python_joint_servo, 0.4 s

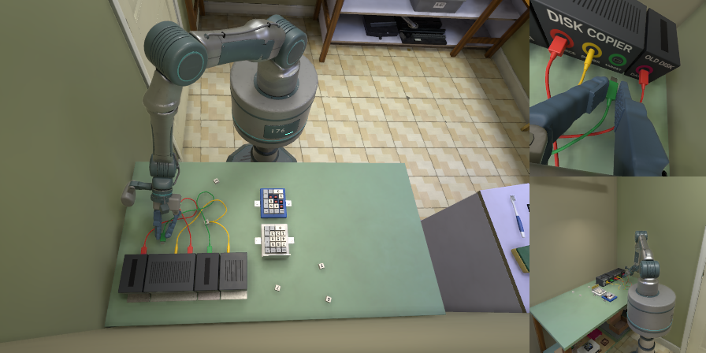R joints 59 60 103 130 35 6, 464 -519 60, 68 -28 -68, -26 -96 14, 15. Torso joints 283. Base. Camera 762 -290 1039, -40 16 -90, 25 97 6
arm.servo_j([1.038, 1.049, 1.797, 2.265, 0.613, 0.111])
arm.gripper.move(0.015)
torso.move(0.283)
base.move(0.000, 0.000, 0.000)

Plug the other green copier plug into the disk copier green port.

arm.servo_j([1.023, 1.088, 1.750, 2.296, 0.661, 0.052])
arm.gripper.move(0.000)
